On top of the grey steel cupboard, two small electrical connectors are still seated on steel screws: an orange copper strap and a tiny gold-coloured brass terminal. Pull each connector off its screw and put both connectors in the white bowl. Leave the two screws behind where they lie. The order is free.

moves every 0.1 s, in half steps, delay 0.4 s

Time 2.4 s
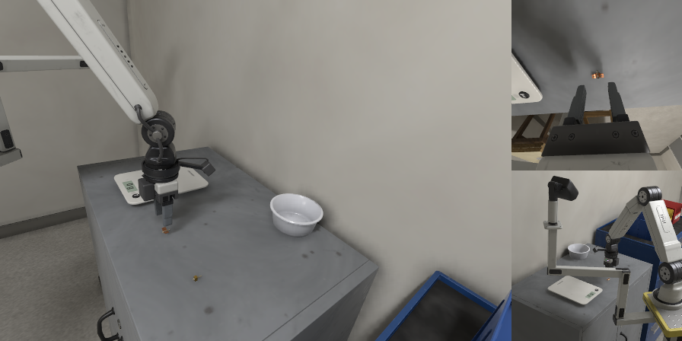C525 R459589365500600500562501422033

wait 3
R502512501
R504524501
R504530501
R504530501500502500500
R503522502
R502512501
hold
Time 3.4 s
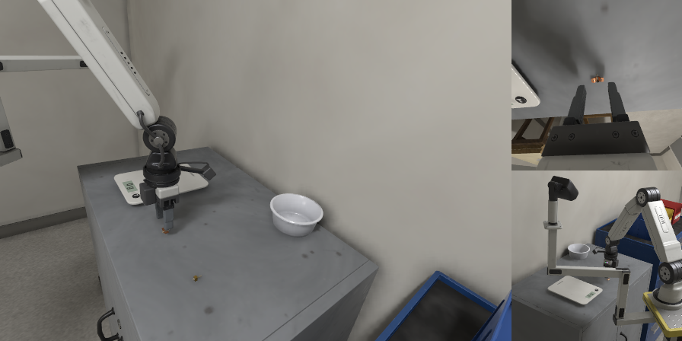C525 R459592365500600500562500421033

hold
hold
R500500500500500500484
hold
hold
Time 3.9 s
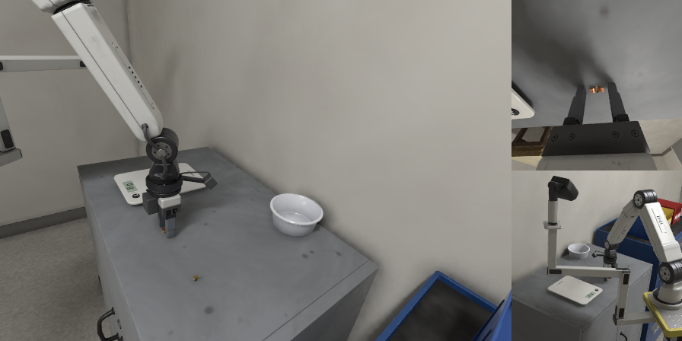C525 R460596365500600500561500421033

hold
R500498500503500495500
R498496499508500489496
R498496499512500484500
R499498502515500482500
R499498502515500482500
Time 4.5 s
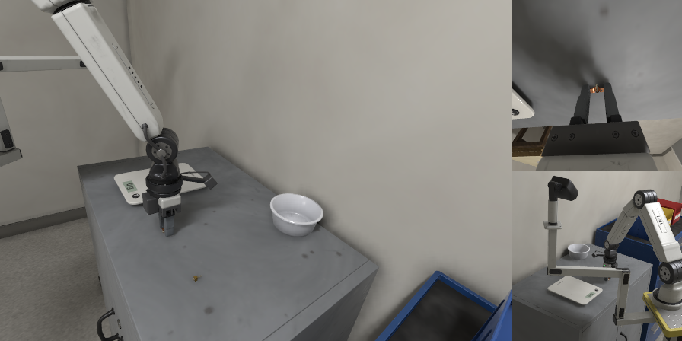C525 R460596365501600501561500421020

R500496500513500482500
R500498500509500487500
R498500499507500490500
R500500500509500491500
R500498500507500493500
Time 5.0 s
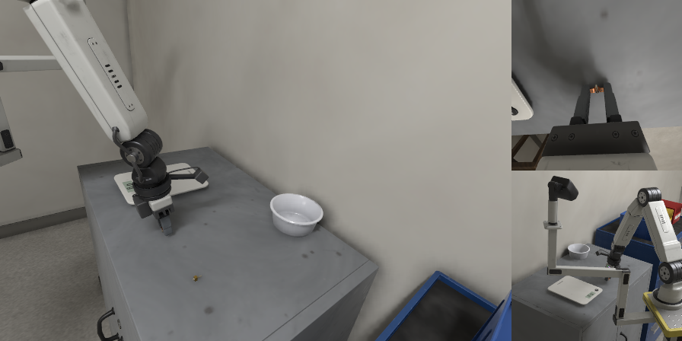C525 R459595365517598514561500421020

R501498498506500492500
R500500500506498492500
R500500500506498492500
R499500502507500490500
R500498500508500489500
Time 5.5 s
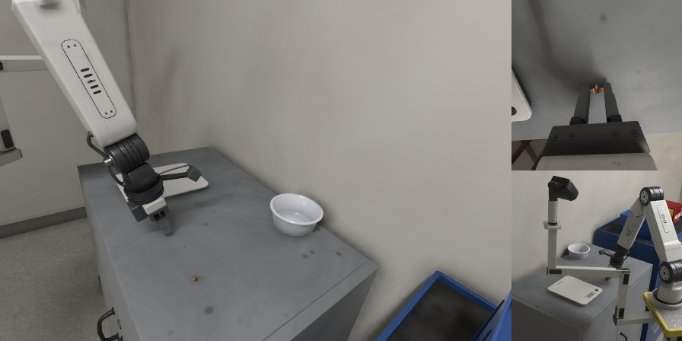C525 R459595365525595520561500421020

R498498499510500490500
R500498500508500489500
R500500500507500490500
R501500498507500490500
R500500500508500489500
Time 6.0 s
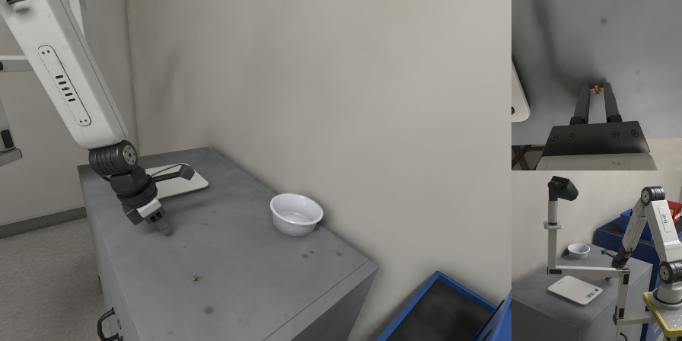C525 R459595365533590527561501421020

R500498500508500489500
R503496502
R508496506
R513492509
R515490510
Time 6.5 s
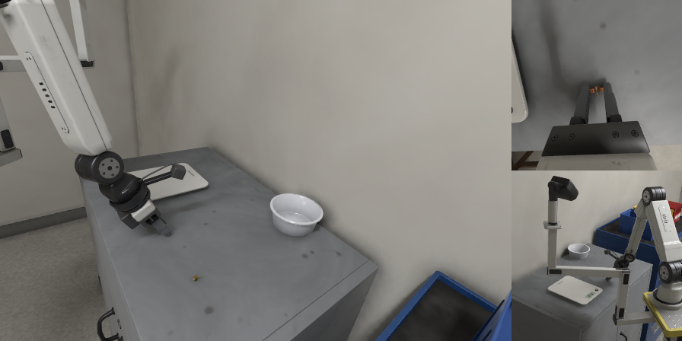C525 R459595365542584533561500421020

R512492511
R509494509
R507496505
hold
hold
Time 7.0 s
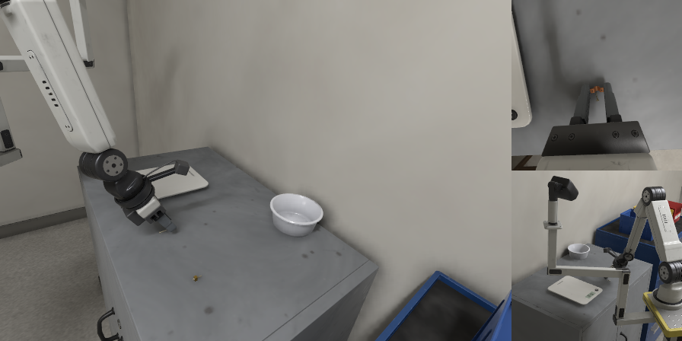C525 R462593367543584533561500421020

hold
R512496501
R524490504
R533486506498500503500
R539482508497500505500
R540482509497500505500
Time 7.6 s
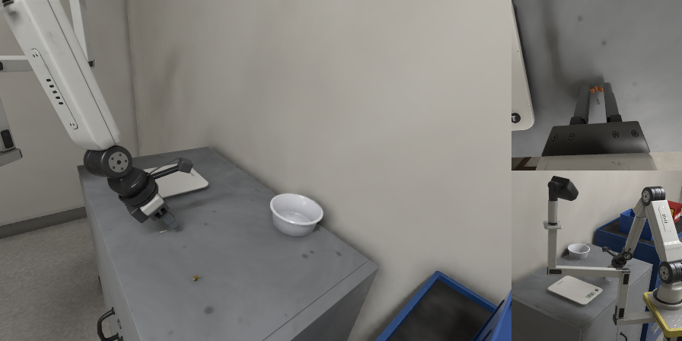C525 R463592368543584533561500421020

R540482509497500505500
R541484507497500505500
R541486507497500505500
R540486506497500505500
R540486506497500505500
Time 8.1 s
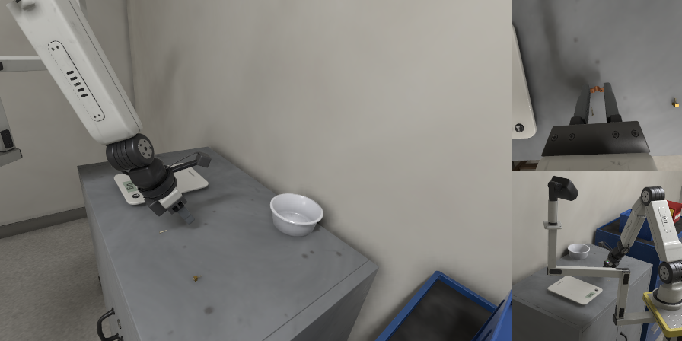C525 R473588370540586531561500421020

R546486508497500505500
R554486511495500507500
R561486511495502507500
R568486511493502507500
R578486514491500509500
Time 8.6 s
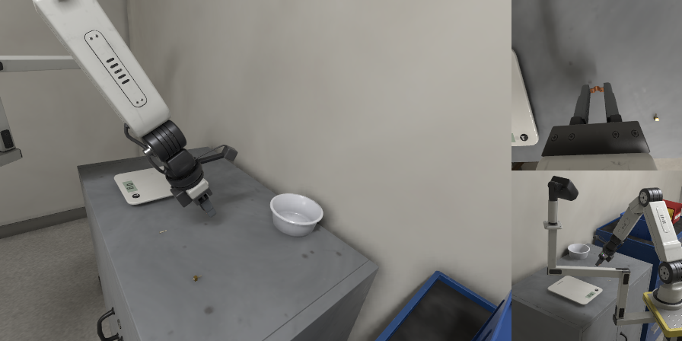C525 R484584372536589528562500421020

R585488515493500510500
R580494515494500508500
R576496514493500507500
R570498512495500507500
R561500511497500505500
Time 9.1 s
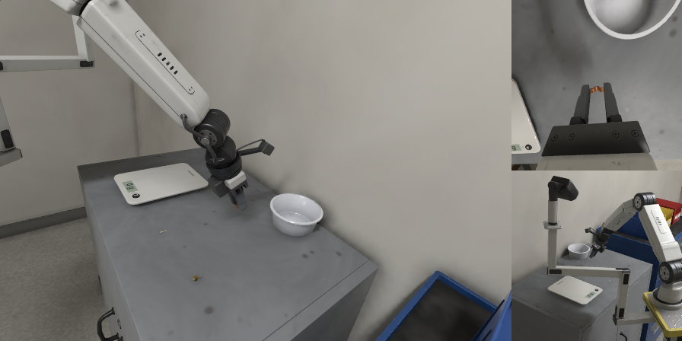C525 R503580375529593523561500421020

R555502509495500504500
R547502509495500504500
R534502507498500503500
R519500504
hold
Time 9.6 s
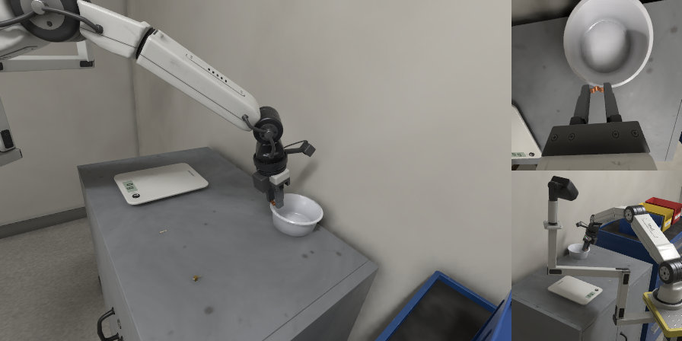C525 R522580378523596518561500421020

hold
hold
hold
R502500501
hold
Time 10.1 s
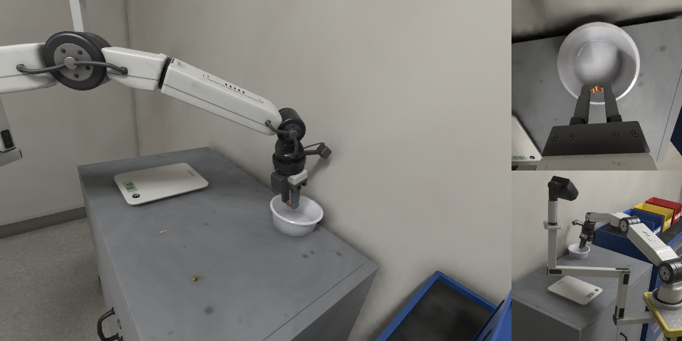C525 R528580379521597516561500421020

R500500500
hold
R500502500
R500512500
R498524499
R498540499
R498552499
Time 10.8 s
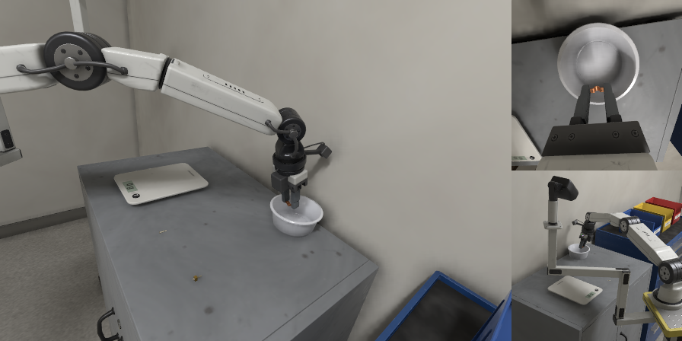C525 R528580380521596516561500421020

R500550500
R500540500
R500524500
R500514500500500500510
R500504500500500500509
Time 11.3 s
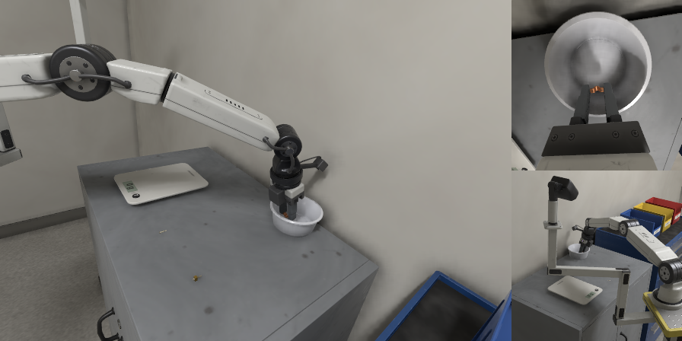C525 R528591379521596516561500421020

hold
hold
R500500500
hold
hold
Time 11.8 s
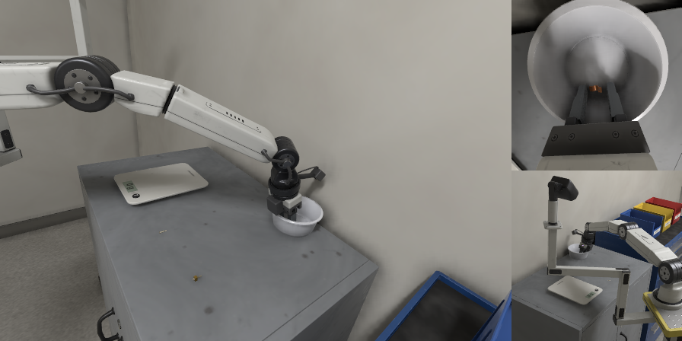C525 R528595379521596516561500421029

hold
R500486500
R498470496
R491446489
R479428481499500502500
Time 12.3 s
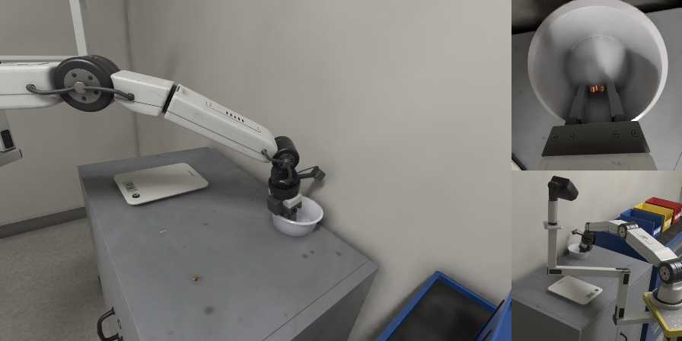C525 R528595379521596516561500421029

R462424464497500505500
R443438445495500507497
R431458432493500510500
R424476427492500511500
R422492423490500510500
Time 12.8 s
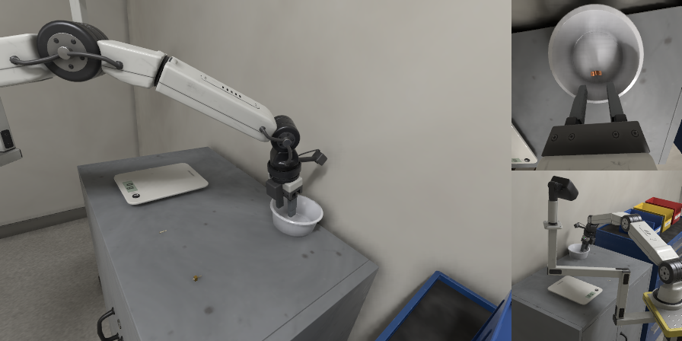C525 R523580375519597515561500421029

R420500422490498510496
R420506422491498513500
R422514423491500513500
R427532429491500513500
R436550438492500511500
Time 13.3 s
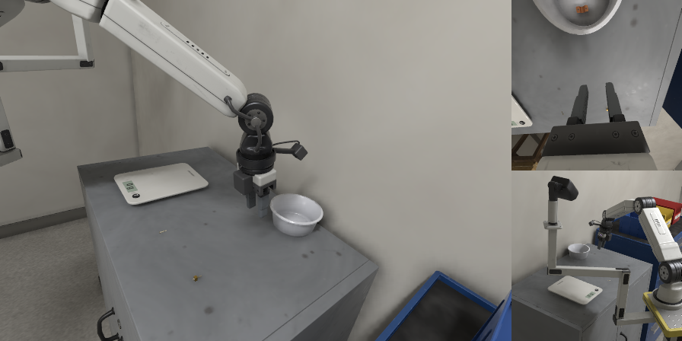C525 R503574355511599508562499421022

R453562455494500508500
R472564473497500505497
R488552489
R498532496
R500516500
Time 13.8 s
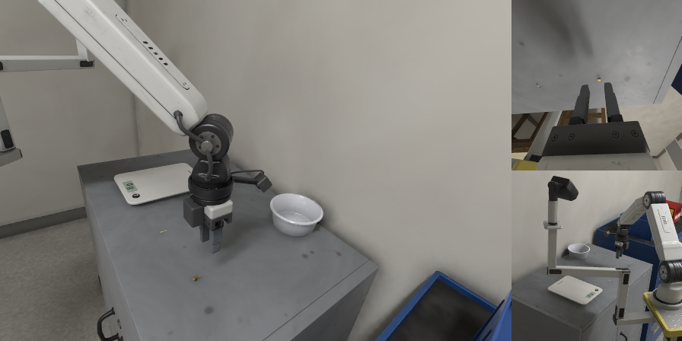C525 R485584337501600501562500421022

R500504500
R500500500
hold
hold
hold
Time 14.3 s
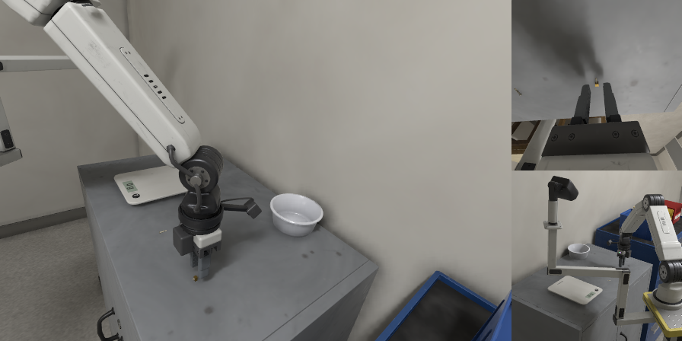C525 R483592336500600500562500422019

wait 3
R500508500
R499514502500502500500
R499518502500504500500
R500518500
R500514500
R500508500
hold
hold
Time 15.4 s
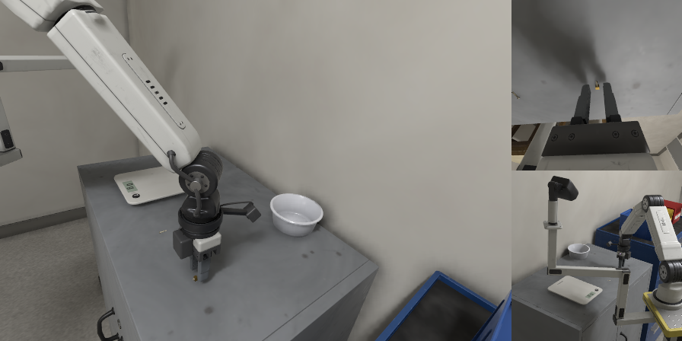C525 R483595336499600500561500420019

hold
R500500500500502500487
hold
hold
R500500500500498500497
R500498500503498495500
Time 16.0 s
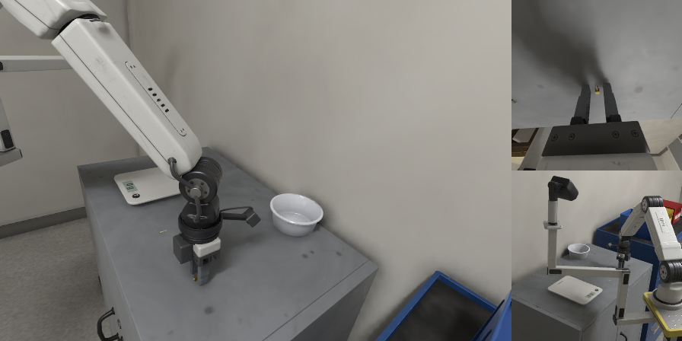C525 R483596336500600500560500420019

R500496500508500489500
R500496500514500480505
R500496500521500473500
R498496499521500473500
R498496499517500475500
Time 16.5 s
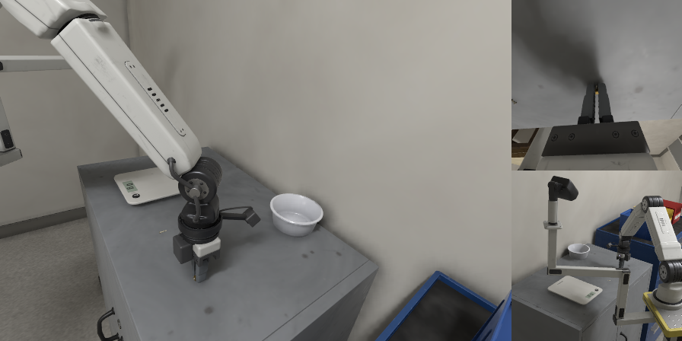C525 R483596336502600502561500420005

R500498500515500479500
R500498500515500482500
R498498499515500482500
R498498499515500479500
R500498500514500480500
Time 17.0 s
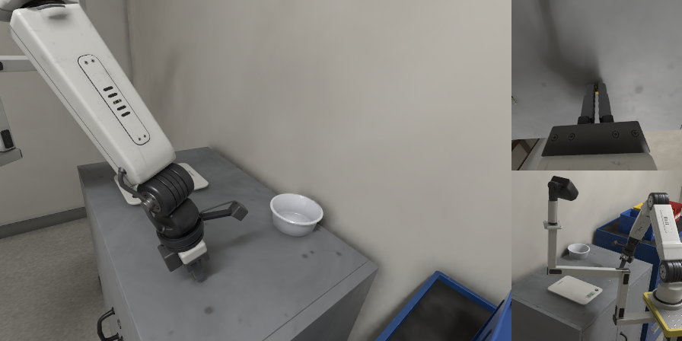C525 R483595336524595519560500420005

R500498500510500485500
R502498501508500489500
R505496503
R510494507
R515492510
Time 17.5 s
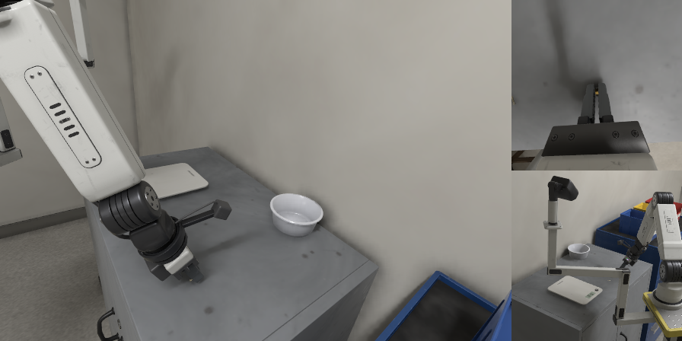C525 R483595336540586530560500420005

R515492510
R513492509
R510494507
hold
hold
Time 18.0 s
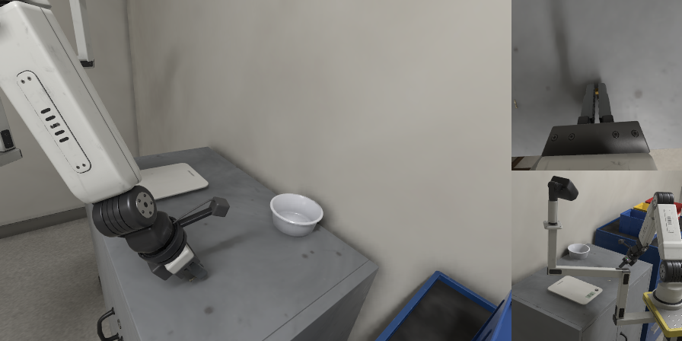C525 R485593337544584533560500420005

R507494507
R519484518500502500500
R536472533499506502500
R551466543498510503500
R559466551497512505500
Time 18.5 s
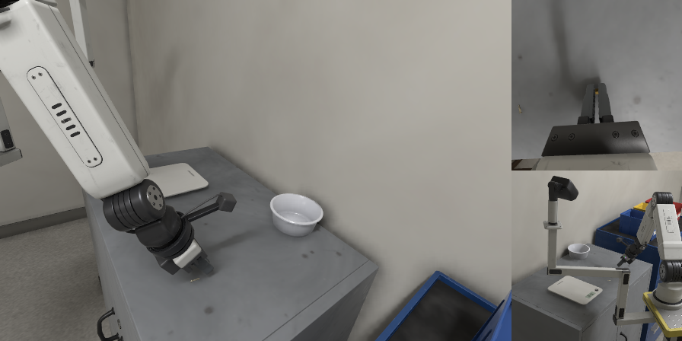C525 R486592339543584533560500420005

R562470554497512505500
R563474557498514503500
R565478558498514503500
R569482561498514506500
R574488565498514506500
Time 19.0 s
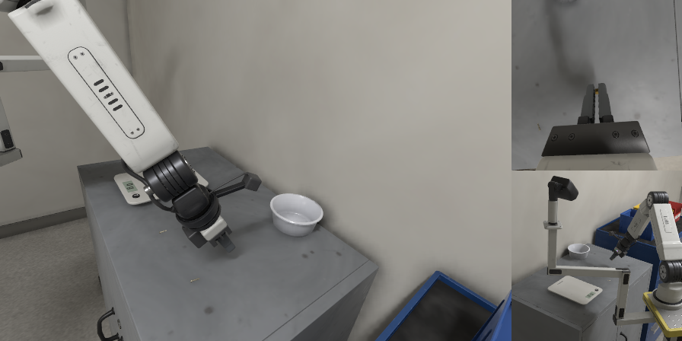C525 R499584349543586528554500416005

R574492565498516506500
R569496561499514504500
R566498559498514503500
R560500554498512503500
R553502547500510503500
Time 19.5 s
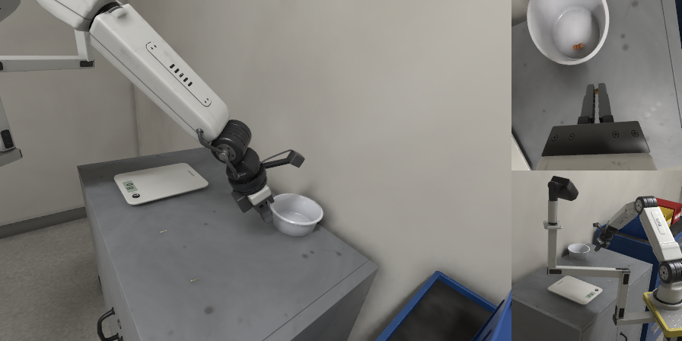C525 R518580366542588520543500410005

R543502535500508503500
R530502526499506502500
R520500517500504500500
R509500509
hold
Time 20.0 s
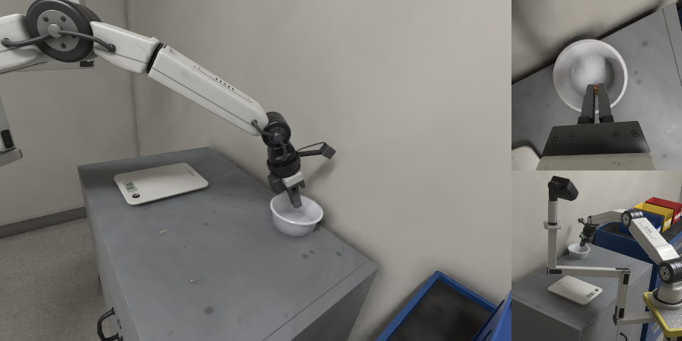C525 R534580380540590514533500406005

hold
R500510500500502500500
R501524498500504500500
R501542498500506500500
R501552498500506500500
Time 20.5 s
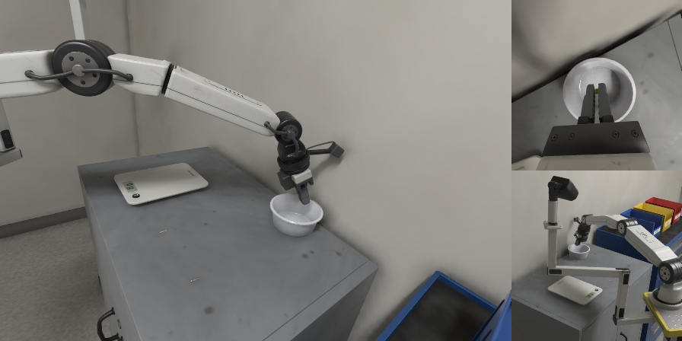C525 R537580384540591513531500405005

R500548500500506500500
R500538500500506500500
R500526500
R500514500500502500510
R500506500500500500509
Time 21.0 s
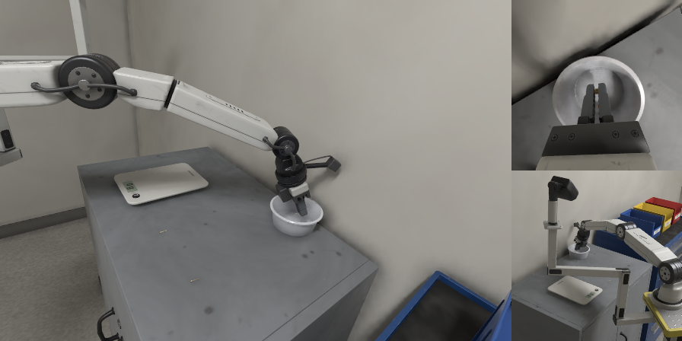C525 R537590383541591511526500403005

R500502500
hold
hold
hold
R500486500
